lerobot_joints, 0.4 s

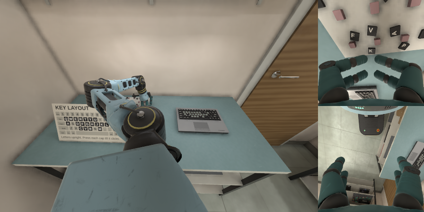R joints 144 19 -89 95 143 -102 -8, 285 -7 1236, 0 0 -100, 0 100 0, 112, tips 19 -66 131, 19 66 131, -19 66 131, -19 -66 131. L joints 96 130 -112 78 -73 68 9, 126 683 823, 26 -11 -96, 40 92 0, 12, tips 19 14 109, 19 -14 109, -19 -14 109, -19 14 109. Torso joints 669. Base. Head 77 42. Camera 69 83 1375, 16 72 -68, 98 -22 0
{"right_j1.pos": 143.6, "right_j2.pos": 18.7, "right_j3.pos": -89.1, "right_j4.pos": 95.0, "right_j5.pos": 143.1, "right_j6.pos": -101.6, "right_j7.pos": -7.6, "right_grip.pos": 100, "right_thumb_x.pos": 18.6, "right_thumb_y.pos": -65.8, "right_thumb_z.pos": 131.2, "right_index_x.pos": 18.6, "right_index_y.pos": 65.7, "right_index_z.pos": 131.2, "right_middle_x.pos": -18.6, "right_middle_y.pos": 65.7, "right_middle_z.pos": 131.2, "right_ring_x.pos": -18.6, "right_ring_y.pos": -65.7, "right_ring_z.pos": 131.2, "left_j1.pos": 95.5, "left_j2.pos": 130.4, "left_j3.pos": -112.3, "left_j4.pos": 77.6, "left_j5.pos": -72.6, "left_j6.pos": 68.3, "left_j7.pos": 8.6, "left_grip.pos": 11, "left_thumb_x.pos": 18.6, "left_thumb_y.pos": 14.0, "left_thumb_z.pos": 109.1, "left_index_x.pos": 18.6, "left_index_y.pos": -14.1, "left_index_z.pos": 109.2, "left_middle_x.pos": -18.6, "left_middle_y.pos": -14.1, "left_middle_z.pos": 109.1, "left_ring_x.pos": -18.6, "left_ring_y.pos": 14.1, "left_ring_z.pos": 109.1, "t1.pos": 668.6, "forward.pos": 0.0, "left.pos": 0.0, "turn_left.pos": 0.0, "pan.pos": 77.3, "tilt.pos": 42.4}

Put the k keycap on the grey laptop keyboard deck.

{"right_j1.pos": 143.6, "right_j2.pos": 18.7, "right_j3.pos": -89.1, "right_j4.pos": 95.0, "right_j5.pos": 143.1, "right_j6.pos": -101.6, "right_j7.pos": -7.6, "right_grip.pos": 100, "right_thumb_x.pos": 18.6, "right_thumb_y.pos": -65.8, "right_thumb_z.pos": 131.2, "right_index_x.pos": 18.6, "right_index_y.pos": 65.7, "right_index_z.pos": 131.2, "right_middle_x.pos": -18.6, "right_middle_y.pos": 65.7, "right_middle_z.pos": 131.2, "right_ring_x.pos": -18.6, "right_ring_y.pos": -65.7, "right_ring_z.pos": 131.2, "left_j1.pos": 96.8, "left_j2.pos": 129.8, "left_j3.pos": -115.6, "left_j4.pos": 76.6, "left_j5.pos": -72.6, "left_j6.pos": 65.3, "left_j7.pos": 8.9, "left_grip.pos": 5, "left_thumb_x.pos": 18.6, "left_thumb_y.pos": 9.0, "left_thumb_z.pos": 109.1, "left_index_x.pos": 18.6, "left_index_y.pos": -9.2, "left_index_z.pos": 109.2, "left_middle_x.pos": -18.6, "left_middle_y.pos": -9.1, "left_middle_z.pos": 109.1, "left_ring_x.pos": -18.6, "left_ring_y.pos": 9.1, "left_ring_z.pos": 109.1, "t1.pos": 668.6, "forward.pos": 0.0, "left.pos": 0.1, "turn_left.pos": 0.0, "pan.pos": 77.3, "tilt.pos": 42.4}
